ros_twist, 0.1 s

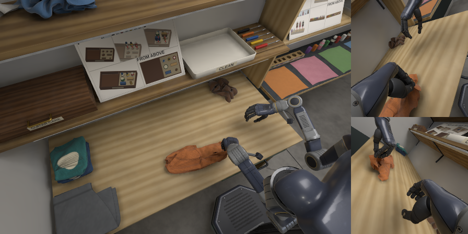R 462 -117 120, 15 28 -95, 46 83 32, 40, tips 15 20 124, 21 75 126, 4 75 125, -12 75 122, -28 77 109. L 358 104 112, -1 0 -100, -81 58 1, 0, tips 12 -42 124, 22 -47 125, 1 -50 127, -13 -47 121, -28 -49 109. Base. Camera 118 536 1063, 50 -23 -84, -44 -90 -1

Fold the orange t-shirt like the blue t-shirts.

right_twist: {linear: {x: -0.006, y: 0.129, z: -0.013}, angular: {x: -0.22, y: 0.12, z: -0.03}}
right_gripper: {position: 0.040}
right_thumb: {thumb_x: 0.000, thumb_y: 0.000, thumb_z: 0.000}
right_index: {index_x: 0.000, index_y: 0.000, index_z: 0.000}
right_middle: {middle_x: 0.000, middle_y: 0.000, middle_z: 0.000}
right_ring: {ring_x: 0.000, ring_y: 0.000, ring_z: 0.000}
right_little: {little_x: 0.000, little_y: 0.000, little_z: 0.000}
left_twist: {linear: {x: -0.056, y: 0.073, z: 0.011}, angular: {x: 0.00, y: 0.00, z: 0.00}}
left_gripper: {position: 0.000}
left_thumb: {thumb_x: 0.000, thumb_y: 0.000, thumb_z: 0.000}
left_index: {index_x: 0.000, index_y: 0.000, index_z: 0.000}
left_middle: {middle_x: 0.000, middle_y: 0.000, middle_z: 0.000}
left_ring: {ring_x: 0.000, ring_y: 0.000, ring_z: 0.000}
left_little: {little_x: 0.000, little_y: 0.000, little_z: 0.000}
cmd_vel: {linear: {x: 0.000, y: 0.000}, angular: {z: 0.00}}
